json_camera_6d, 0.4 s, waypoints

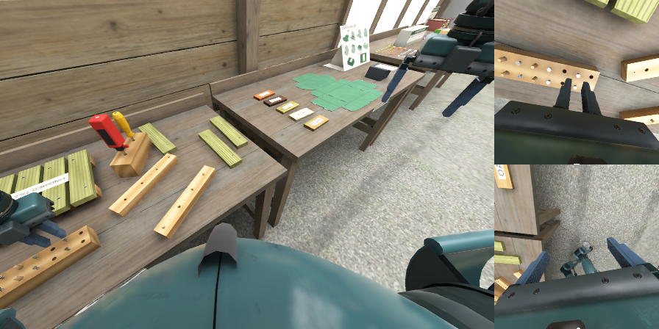R 392 -143 381, -1 67 74, 84 40 -36, 110. L -473 177 399, 0 68 73, 73 -50 46, 20. Base. Camera 500, 0 -68 -73
{"right": {"position": [0.392, -0.143, 0.381], "rotation": [0.537, -0.620, 0.572, 0.843, 0.403, -0.356], "gripper": 0.110}, "left": {"position": [-0.473, 0.177, 0.399], "rotation": [-0.679, -0.538, 0.499, 0.734, -0.498, 0.462], "gripper": 0.020}, "base": [0.000, 0.000, 0.000]}

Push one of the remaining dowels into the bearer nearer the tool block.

{"right": {"position": [0.392, -0.143, 0.382], "rotation": [0.537, -0.620, 0.572, 0.843, 0.402, -0.356], "gripper": 0.110}, "left": {"position": [-0.538, 0.217, 0.367], "rotation": [-0.680, -0.538, 0.499, 0.733, -0.495, 0.466], "gripper": 0.020}, "base": [0.000, 0.000, 0.000]}
